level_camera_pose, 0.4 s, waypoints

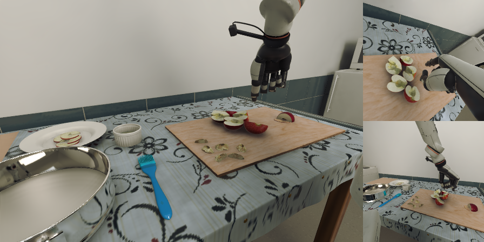R 258 161 604, -6 99 -13, 36 14 92, 0, tips 37 101 147, 32 167 169, 9 61 106, -14 57 94, -30 55 86. Camera 273, -1 35 94, 100 2 0
R564540401494599487536514592000t500500500i500500500m500500500r500500500l500500500

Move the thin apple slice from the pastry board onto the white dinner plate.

R574548400498600498571503570000
